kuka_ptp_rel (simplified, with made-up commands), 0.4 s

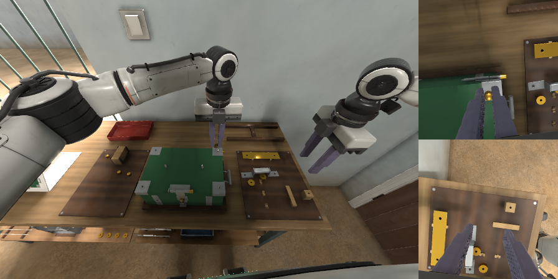R joints 120 75 -116 119 98 -89 139, 375 -351 952, 0 0 -100, -99 13 0, 52. L joints 93 -3 -87 66 92 -94 65, 483 -67 953, 0 0 -100, -7 -100 0, 13. Torso joints 347. Base. Head -6 46. Camera 150 -9 1317, 69 -7 -72, -10 -99 0

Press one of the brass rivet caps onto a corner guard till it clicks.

R: PTP_REL {A1 -0.01, A2 0.10, A3 -0.02, A4 -0.03, A5 -0.03, A6 0.02, A7 -0.12}
L: PTP_REL {A1 -0.16, A2 -1.48, A3 -0.04, A4 -1.41, A5 -0.22, A6 0.09, A7 0.05}
L: GRIP(0.0)
